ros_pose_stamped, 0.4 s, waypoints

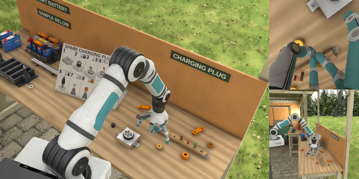R 595 -173 90, 0 0 -100, 95 -30 0, 7, tips 0 -14 145, 89 -29 145, 7 7 146, -6 7 146, -90 -29 144. Base. Camera -404 -348 1207, 73 22 -65, 33 -94 5
pose: {position: {x: 0.5948, y: -0.1733, z: 0.0897}, orientation: {x: 0.808, y: 0.590, z: 0.000, w: 0.002}}
gripper: {position: 0.0065}
thumb: {thumb_x: 0.0000, thumb_y: -0.0139, thumb_z: 0.1445}
index: {index_x: 0.0890, index_y: -0.0289, index_z: 0.1448}
middle: {middle_x: 0.0067, middle_y: 0.0075, middle_z: 0.1457}
ring: {ring_x: -0.0065, ring_y: 0.0074, ring_z: 0.1461}
little: {little_x: -0.0900, little_y: -0.0293, little_z: 0.1444}
base: {forward: 0.0000, left: 0.0000, turn_left: 0.000}

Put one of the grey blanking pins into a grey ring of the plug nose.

pose: {position: {x: 0.5550, y: -0.0860, z: 0.0973}, orientation: {x: 0.808, y: 0.590, z: 0.000, w: -0.001}}
gripper: {position: 0.0000}
thumb: {thumb_x: 0.0000, thumb_y: -0.0094, thumb_z: 0.1419}
index: {index_x: 0.0896, index_y: -0.0290, index_z: 0.1446}
middle: {middle_x: 0.0018, middle_y: 0.0027, middle_z: 0.1421}
ring: {ring_x: -0.0019, ring_y: 0.0022, ring_z: 0.1420}
little: {little_x: -0.0903, little_y: -0.0294, little_z: 0.1444}
